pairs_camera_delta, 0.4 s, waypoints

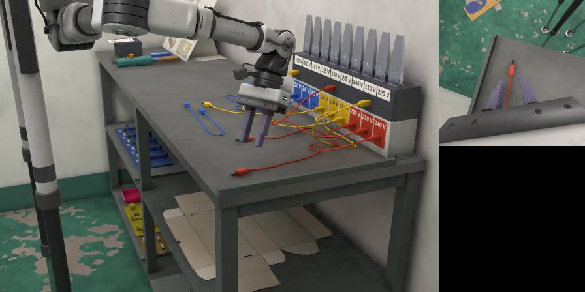R 74 -14 1181, -26 97 2, -76 -22 61, 32. Base. Camera 489, -1 -93 -36

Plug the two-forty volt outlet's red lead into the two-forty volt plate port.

position x=-5 y=+9 z=-2 rotation rx=+0.1 ry=+1.2 rz=+0.4 | base forward=+0 left=+0 turn_left=+0.0
